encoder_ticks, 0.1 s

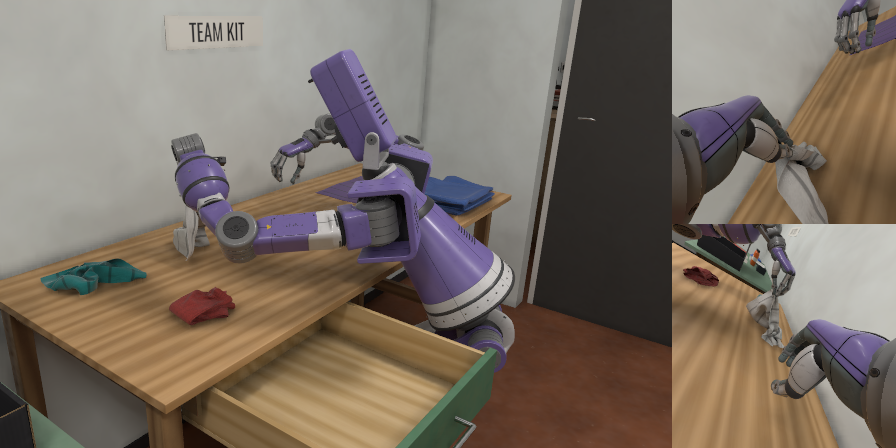R joints 136 95 -80 120 113 -57 -17, 454 -297 968, 20 17 -97, 72 64 26, 31, tips 15 24 124, 21 70 125, 4 70 125, -12 70 122. L joints 116 22 -48 78 85 -74 -17, 627 -12 987, 11 -23 -97, -39 88 -25, 0, tips 14 -39 125, 21 -53 126, 3 -52 126, -13 -47 122. Torso joints 264. Base. Camera -69 1446 1491, 19 -92 -35, -98 -21 3
3596,3130,1142,3419,3338,1396,1859,31,15,24,124,21,70,125,4,70,125,-12,70,122,3365,2299,1501,2941,3016,1201,1855,0,14,-39,125,21,-53,126,3,-52,126,-13,-47,122,264,0,0,2048

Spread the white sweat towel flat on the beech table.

3596,3130,1143,3419,3338,1396,1859,32,15,24,124,21,70,125,4,70,125,-12,70,122,3386,2312,1516,2995,2987,1207,1954,0,19,-76,106,19,-30,115,5,-41,120,-13,-47,122,264,0,0,2048
